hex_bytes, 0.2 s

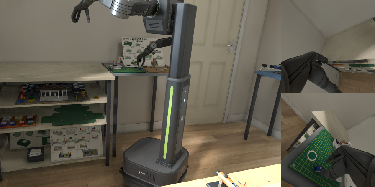R 19 346 2027, -4 98 17, -98 -1 -20, 11, tips 13 23 105, 13 56 105, 5 37 63, -8 34 55, -18 33 51. L -343 9 1434, 0 100 0, 87 0 -50, 81, tips 13 10 103, 18 -89 104, 3 -90 105, -11 -90 102, -24 -88 86. Base. Camera 1205, 2 29 96, 100 -6 0

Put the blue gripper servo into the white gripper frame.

7EC7EE8007C48DC5E4DD48008008008008008008008008008008008008008008008047F9801800800800000800800800800800800800800800800800800800800800800800800
